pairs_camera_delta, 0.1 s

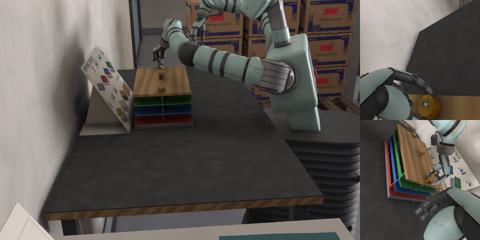R 92 -398 1936, 3 92 39, -67 31 -68, 45, tips 13 11 105, 17 68 105, 3 68 105. L -90 -251 1784, 3 92 39, 75 24 -62, 8, tips -4 -26 104, 29 -55 105, 6 -37 59. Base. Camera 1444, -3 -92 -39

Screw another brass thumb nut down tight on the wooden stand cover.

R: position x=+0 y=+0 z=+0 rotation rx=+0.1 ry=+0.0 rz=-0.1 grip=+1 thumb thumb_x=+0 thumb_y=-1 thumb_z=+0 index index_x=+0 index_y=+0 index_z=+0 middle middle_x=+0 middle_y=+0 middle_z=+0 | L: position x=+0 y=+0 z=+0 rotation rx=+0.0 ry=+0.0 rz=+0.0 grip=+12 thumb thumb_x=+14 thumb_y=+9 thumb_z=+0 index index_x=-14 index_y=-7 index_z=+0 middle middle_x=+0 middle_y=+0 middle_z=+0 | base forward=+0 left=+0 turn_left=+0.0
